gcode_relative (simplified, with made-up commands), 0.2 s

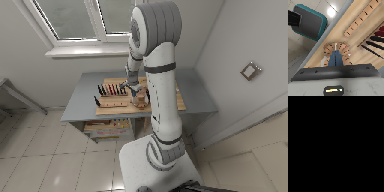R 474 27 162, -2 4 -100, 88 48 0, 2. Base. Head -20 52. Camera -6 124 760, 58 -22 -78, -35 -94 0

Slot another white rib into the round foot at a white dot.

G91 G1 X1.9 Y-3.0 Z0.2 A1.1 B0.8 C0.0 S0.0
